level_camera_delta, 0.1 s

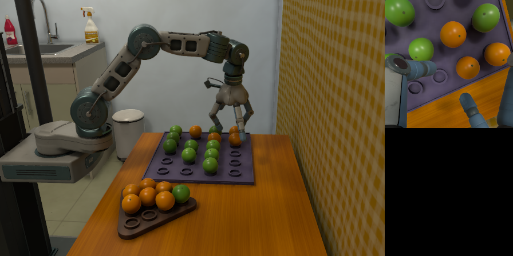R 119 472 1188, -3 99 10, 97 1 23, 57, tips 0 -38 157, 124 0 138, 0 38 157, -124 0 138. Base. Camera 580, -1 37 93, 100 3 0

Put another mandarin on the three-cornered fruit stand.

R520510525499494499501t500499500i499500500m500501500r500500500 B500500500
